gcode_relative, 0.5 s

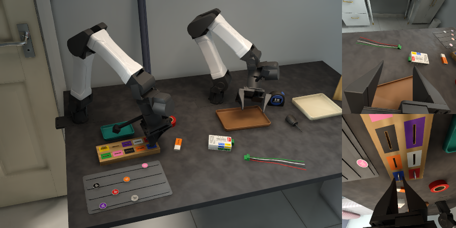R 311 -60 40, -1 32 -95, -100 -8 -1, 18. L 300 342 118, 75 -37 -56, -43 -90 2, 75. Camera 1180 -256 853, -76 23 -61, 27 96 3

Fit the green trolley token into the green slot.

T1 G91 G1 X-0.3 Y0.1 Z-2.3 A-0.3 B0.3 C0.0 S0.0
